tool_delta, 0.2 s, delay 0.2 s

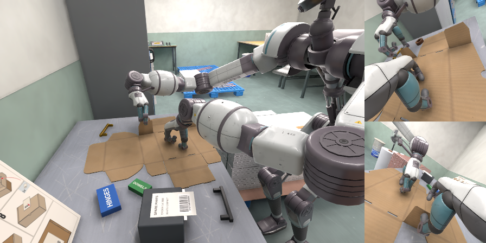R -186 427 836, 10 94 -34, 26 -35 -90, 28, tips 24 25 133, 25 92 135, 9 54 93. L -37 497 751, 0 100 0, 73 0 -68, 15, tips 24 -33 131, 26 -83 132, 9 -54 91. Base. Camera 496, -1 44 90, 100 2 0

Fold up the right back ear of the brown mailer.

R502541551517500500499t500500500i500500500m500500500 L499501512499500500506t500504503i499497503m500500500 B500500500
